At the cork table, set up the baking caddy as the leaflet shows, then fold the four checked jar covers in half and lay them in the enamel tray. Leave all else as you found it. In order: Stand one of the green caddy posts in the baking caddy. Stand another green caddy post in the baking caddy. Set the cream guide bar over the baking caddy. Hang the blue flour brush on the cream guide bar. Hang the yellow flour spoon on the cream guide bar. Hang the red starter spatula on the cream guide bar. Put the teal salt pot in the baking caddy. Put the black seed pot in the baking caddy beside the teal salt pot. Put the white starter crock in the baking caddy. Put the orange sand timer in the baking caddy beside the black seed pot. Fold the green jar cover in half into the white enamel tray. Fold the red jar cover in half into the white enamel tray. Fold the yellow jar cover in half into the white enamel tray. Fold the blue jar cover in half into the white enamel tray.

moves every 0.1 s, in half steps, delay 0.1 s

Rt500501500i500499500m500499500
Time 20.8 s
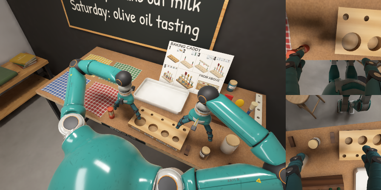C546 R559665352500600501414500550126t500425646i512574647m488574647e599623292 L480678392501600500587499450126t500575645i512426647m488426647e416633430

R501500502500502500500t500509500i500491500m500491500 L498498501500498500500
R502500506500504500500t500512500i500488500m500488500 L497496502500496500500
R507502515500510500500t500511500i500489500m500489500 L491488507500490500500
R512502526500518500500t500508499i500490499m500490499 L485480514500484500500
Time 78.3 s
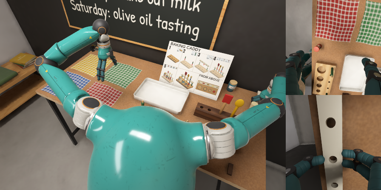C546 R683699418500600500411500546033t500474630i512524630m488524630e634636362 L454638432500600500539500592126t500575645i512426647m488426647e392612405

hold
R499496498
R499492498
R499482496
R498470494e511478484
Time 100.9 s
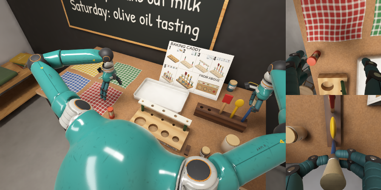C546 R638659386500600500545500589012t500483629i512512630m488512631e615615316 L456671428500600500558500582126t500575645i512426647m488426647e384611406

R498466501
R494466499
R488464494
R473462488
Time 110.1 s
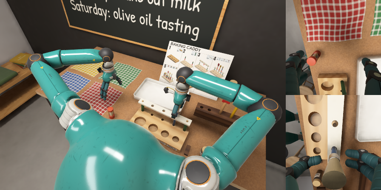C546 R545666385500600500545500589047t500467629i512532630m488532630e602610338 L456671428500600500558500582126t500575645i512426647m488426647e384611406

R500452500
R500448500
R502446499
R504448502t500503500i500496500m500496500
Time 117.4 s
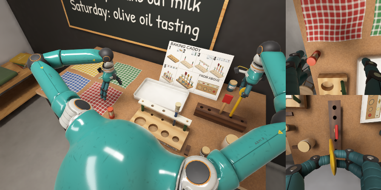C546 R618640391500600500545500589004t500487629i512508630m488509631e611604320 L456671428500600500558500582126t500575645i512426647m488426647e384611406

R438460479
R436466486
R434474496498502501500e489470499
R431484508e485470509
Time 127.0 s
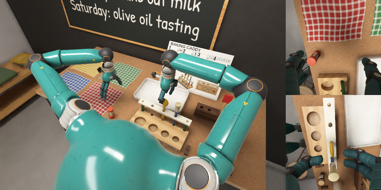C546 R530648394504600506552493585040t500471630i512528630m488528631e588595346 L456671428500600500558500582126t500575645i512426647m488426647e384611406

R554478504498498501500t500502500i500498500m500498500
R573490506t500503499m500498499
R586496507498498501500t500505498i500496499m500496499
R590500506497498500500t500499500i500500501m500500501
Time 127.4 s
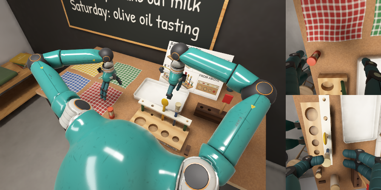C546 R543644395503600505551494586036t500474629i512526630m488526630e595596339 L456671428500600500558500582126t500575645i512426647m488426647e384611406

R590500506497498500500t500498501m500500501e533508464
R590500506497498500500e530508467
R589500507498498501500i500501500e527510469
R590500509498498501500e524510472
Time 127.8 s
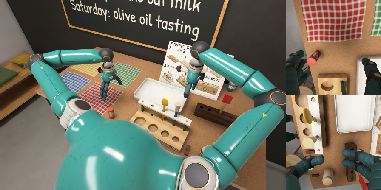C546 R563644396502600503550496587036t500473629i512526631m488526631e602598332 L456671428500600500558500582126t500575645i512426647m488426647e384611406

R590502506497498500500e520510477
R590500506499498498500
R589498507500498500500
R588500505498498501500
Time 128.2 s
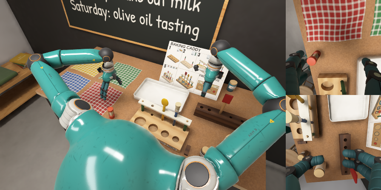C546 R582644398501600502548497588036t500473629i512526631m488526631e606601327 L456671428500600500558500582126t500575645i512426647m488426647e384611406

R590500506497498500500
R589502507497496500500
R586502507
R572508505
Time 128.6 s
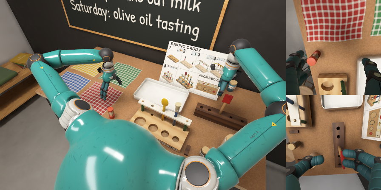C546 R602644399499600500546500589036t500473629i512526631m488526631e607603327 L456671428500600500558500582126t500575645i512426647m488426647e384611406

R554518504499498498500
R530530502e502506499
R511538501
R502542499
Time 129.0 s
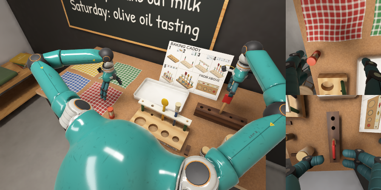C546 R612649400500600500545500589036t500473629i512526631m488526631e608605327 L456671428500600500558500582126t500575645i512426647m488426647e384611406

R499544498
R500544500
R500544500
R500542500
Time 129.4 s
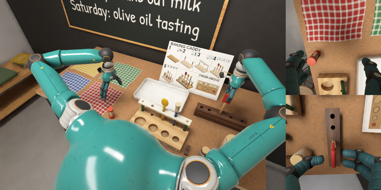C546 R612657400500600500545500589036t500473629i512526631m488526631e609608326 L456671428500600500558500582126t500575645i512426647m488426647e384611406

R499536498
R499524498
R500512500
hold
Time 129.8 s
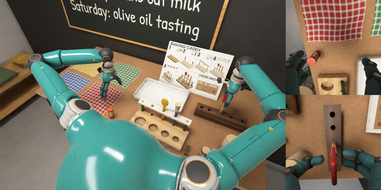C546 R612665400500600500545500589036t500473629i512526631m488526631e610612326 L456671428500600500558500582126t500575645i512426647m488426647e384611406

hold
hold
Rt500506500i500495500m500495500
hold
Ri500495500m500495500
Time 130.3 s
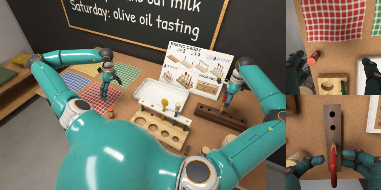C546 R612665400500600500545500589029t500477629i512523631m488523631e610612326 L456671428500600500558500582126t500575645i512426647m488426647e384611406

Ri500495500m500495500
Rt500501500i500495500m500495500
Rt500502500i500495500m500495500
Rt500503500i500495500m500495500
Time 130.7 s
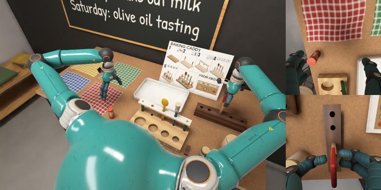C546 R612665400500600500545500589021t500479630i512518631m488517631e610612326 L456671428500600500558500582126t500575645i512426647m488426647e384611406

Rt500504500i500495500m500495500
Rt500504500i500495500m500495500
Rt500504500i500495500m500495500
Rt500504500i500495500m500495500
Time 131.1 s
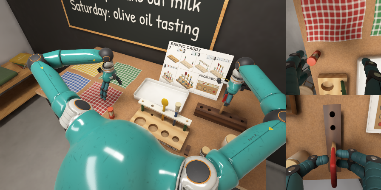C546 R612665400500600500545500589012t500483630i512513631m488512631e610612326 L456671428500600500558500582126t500575645i512426647m488426647e384611406

Rt500504500i500495500m500495500
Rt500504500i500495500m500495500
Rt500500499i500499500m500499500
R500502500t500503497i500497498m500497498
Rt500507495i500495496m500495496
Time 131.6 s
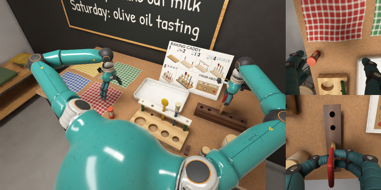C546 R612665400500600500545500589006t500486630i512508631m488508631e610612326 L456671428500600500558500582126t500575645i512426647m488426647e384611406

Rt500510494i500493495m500493495
Rt500509495
Rt500509495i500493496m500493496
hold
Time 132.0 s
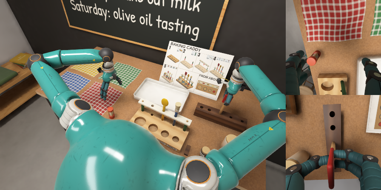C546 R612665400500600500545500589003t500487629i512508630m488507630e610612326 L456671428500600500558500582126t500575645i512426647m488426647e384611406

hold
R500496500m500492496
R500492500
R500482500
R500474500
R500468500
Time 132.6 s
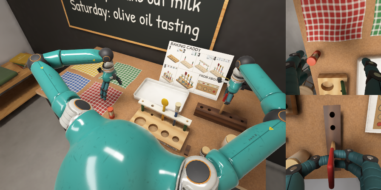C546 R612662400500600500545500589003t500487629i512508630m488507630e610611326 L456671428500600500558500582126t500575645i512426647m488426647e384611406

R500464500
R500464500
R500464500
R498464501
